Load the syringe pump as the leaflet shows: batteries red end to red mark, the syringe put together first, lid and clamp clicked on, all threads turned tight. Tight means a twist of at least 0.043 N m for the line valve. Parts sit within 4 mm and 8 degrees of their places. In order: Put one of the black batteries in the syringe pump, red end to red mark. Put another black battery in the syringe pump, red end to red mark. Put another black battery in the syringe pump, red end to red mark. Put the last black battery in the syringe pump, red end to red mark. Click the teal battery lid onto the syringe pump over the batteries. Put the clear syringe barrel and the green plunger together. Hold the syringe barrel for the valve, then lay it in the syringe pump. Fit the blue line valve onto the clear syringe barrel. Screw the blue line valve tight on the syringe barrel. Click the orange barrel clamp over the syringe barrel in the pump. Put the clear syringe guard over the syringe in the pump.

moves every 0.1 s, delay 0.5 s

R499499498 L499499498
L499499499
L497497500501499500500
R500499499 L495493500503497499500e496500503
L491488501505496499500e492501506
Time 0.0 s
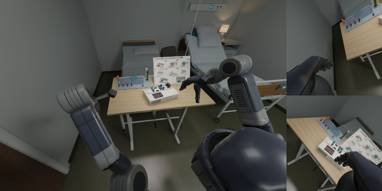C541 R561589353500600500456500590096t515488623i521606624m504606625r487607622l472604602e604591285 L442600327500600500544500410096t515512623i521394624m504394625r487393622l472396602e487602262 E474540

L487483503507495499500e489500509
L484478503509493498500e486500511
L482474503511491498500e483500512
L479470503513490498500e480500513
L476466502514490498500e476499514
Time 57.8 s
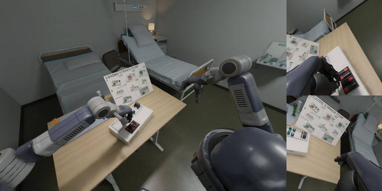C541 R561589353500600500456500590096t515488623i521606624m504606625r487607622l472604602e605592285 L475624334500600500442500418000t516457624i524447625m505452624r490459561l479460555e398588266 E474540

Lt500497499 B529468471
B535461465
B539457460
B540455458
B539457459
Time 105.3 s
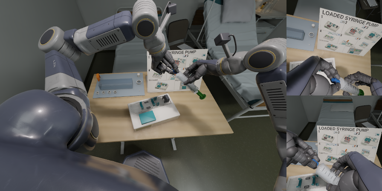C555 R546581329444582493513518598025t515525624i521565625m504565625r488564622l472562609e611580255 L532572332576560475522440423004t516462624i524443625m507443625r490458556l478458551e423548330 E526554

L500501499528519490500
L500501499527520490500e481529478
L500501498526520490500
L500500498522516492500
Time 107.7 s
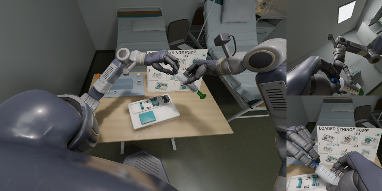C555 R546581329444582493513518598025t515525624i520565625m504565625r488564621l472562609e611580255 L531573333581552473450585515004t516462624i524443625m507443625r490457556l478458551e427608311 E526554

hold
hold
hold
Lt500492498i499504499m499504499
Lt500501500i500501500m500501500
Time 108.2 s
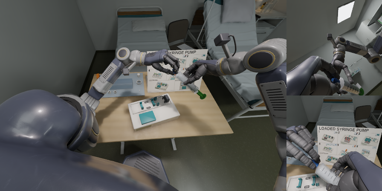C555 R546581329444582493513518598025t515525624i520565625m504565625r488564621l472562609e611580255 L531573333581552473450585515004t516462624i524443625m507443625r490457556l478458551e427608311 E526554

Lt500501500i500499500m500498500
Lt500502500i500497500m501497500
Lt500503500i500496500m500496500
Lt500509500i500492500m500492500r500501502l500501501
Lt500511500i500491500m500489500r500500504l501502505
Li500494500m500493500r500501503l500501504
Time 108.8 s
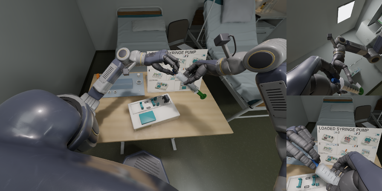C555 R546581329444582493513518598025t515525624i520565625m504565625r488564621l472562609e611580255 L531574333581552473450585515007t516464625i524442625m506442625r490457556l478458551e427608311 E526554

Lr500502506l501502504
Ll501501504
Lr500499503l501500504
Rt501527491r500498500 Lr500500502
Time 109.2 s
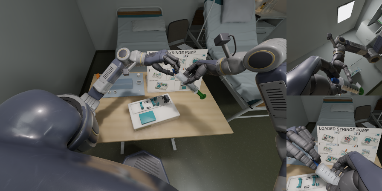C555 R546581329444582493513518598025t515525624i520565625m504565625r488564621l472562609e611580255 L531574333581552473450585515023t516472625i524434625m507433625r490458558l478460552e428608311 E526554

Lr500500502
Ll500500501
L500499499497498502500e495497500
Rr500496499 L500499499490493505500
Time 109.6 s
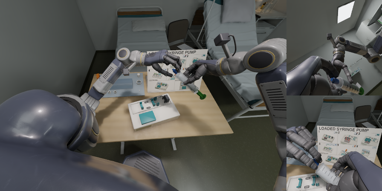C555 R546581329444582493513518598025t515525624i520565625m504565625r488564621l472562609e611580255 L531574333581552473450585515030t515476625i524431625m507430625r490459564l479461558e428608311 E526554

L499498498481486508500r500501501
L499497498472481511500e470487492
L499497498470479512500
L499498499472480511500
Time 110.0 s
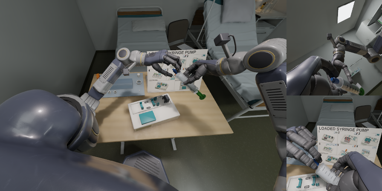C555 R546581329444582493513518598025t515525624i520565625m504565625r488564622l472562609e611580255 L531574333581552473450585515030t515476625i524431625m507430625r490459565l479461559e427607311 E526554

L500498499474482509500e466446509
L501498499476484508500
R500500499 L501499500479486508500
L500499499481487507500e488437509
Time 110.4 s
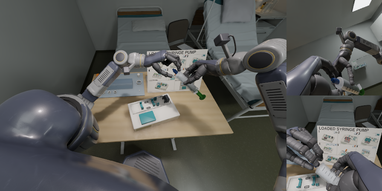C555 R546581329444582493513518598025t515525624i520565625m504565625r487563622l472562609e611580255 L531573333579555474439573469030t515476625i524431625m507430625r490460566l479461560e415601308 E526554

L500498498481488507500e498462507
L500498498478486507500e506490508
L501499499476482508500
L500499500474480509500
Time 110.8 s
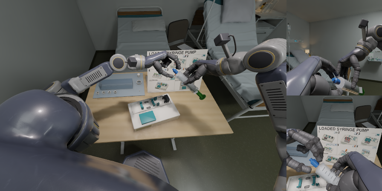C555 R546581329444582493513518598025t515525624i520565625m504565625r487563622l472562609e611580255 L531573333578556473442550436030t515476625i524431625m507430625r490460566l479461560e402574312 E526554

L500499500470478511500
Rt500527491 L500499499466476512500
L501499499466475512500e526462518
L501499498466475512500e530471518
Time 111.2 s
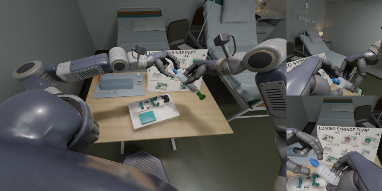C554 R546581329444582493513518598025t515525624i520565625m504565625r487563622l472562609e611580256 L531573333578557472453521414030t515476625i524431625m507430625r490460566l479461560e403564316 E526554

L500499498466475512500e532485518
L500500499466475512500e534494518
L500500499466476512500
L500500499469478512500
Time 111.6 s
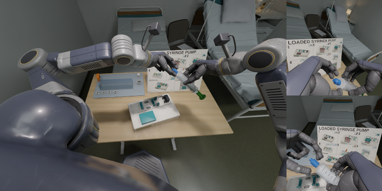C555 R546581329444582493513518598025t515525624i520565625m504565625r487563622l472562609e611580255 L531573333578556472485473405030t515476625i524431625m507430625r490460566l479461560e412551323 E526554

L499500498476482509500
L499499498484488506500
L499499499492495503500
hold
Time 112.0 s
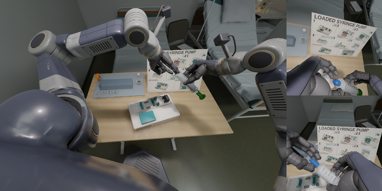C555 R546581329444582493513518598025t515525624i520565625m504565625r487563622l472562609e611580255 L531572333578556473526431433030t515476625i524431625m507430625r490460566l479461560e425546330 E526554

hold
Lt499497500i500503500m500502500
Lt499494500i500505500m500505500
Li500505500
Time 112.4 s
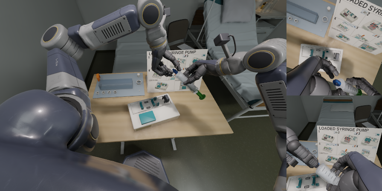C555 R546581329444582493513518598025t515525624i520565625m504565625r487563622l472562609e611580255 L531572333578556473547419467030t516476625i524431625m507430625r490460566l479461560e431543332 E526554

Lt500495500i500505500m500505500
L500500498500501501500t500495500i500505500m500505500
Lt500495500i500505500m500505500
L500499499t500495500i500505500m500505500
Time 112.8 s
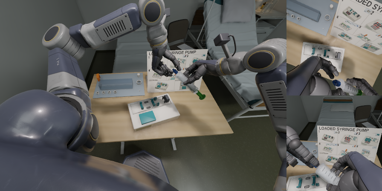C555 R546581329444582493513518598025t515525624i520565625m504565625r487563622l472562609e611580255 L531572333578556472547418467023t515472625i524435625m507433625r490460566l479461560e431544332 E526554

Lt500499500i500505500m500505500
Lt500501500i500506500m500505500
Li500506500m500505500
Li499501500m500505500
